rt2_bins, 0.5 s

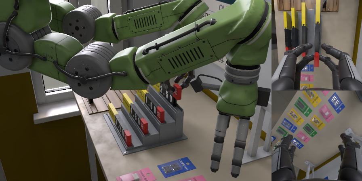R 337 -491 1051, 0 0 -100, 83 56 0, 126, tips 18 -74 147, 18 74 147, -18 74 147, -18 -74 147. L 463 -164 1020, 6 27 -96, 97 -22 0, 23, tips 19 19 147, 18 -20 147, -18 -12 145, -18 12 145. Base. Camera -81 -791 1429, 48 75 -46, 84 -55 -2

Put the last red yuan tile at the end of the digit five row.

0 128 128 128 128 128 128 0 128 128 128 128 128 128 128 128 128 128 128 128 128 128 120 128 128 128 208 128 128 128 128 128 128 128 128 128 128 128 128 128 128 128
